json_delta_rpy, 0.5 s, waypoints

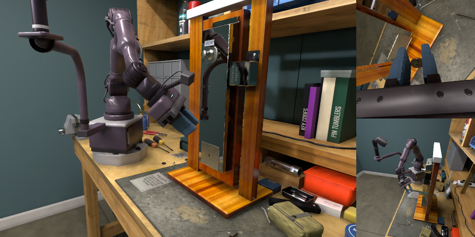R 358 -351 239, 70 17 -69, -9 -94 -32, 20. Camera 428 -892 368, -18 96 -20, 98 18 1

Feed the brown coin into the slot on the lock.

{"arm": {"position": {"x": 3.2, "y": 2.3, "z": 90.8}, "rotation": {"roll": -1.8, "pitch": -18.3, "yaw": 13.5}, "grip": 0.16}}
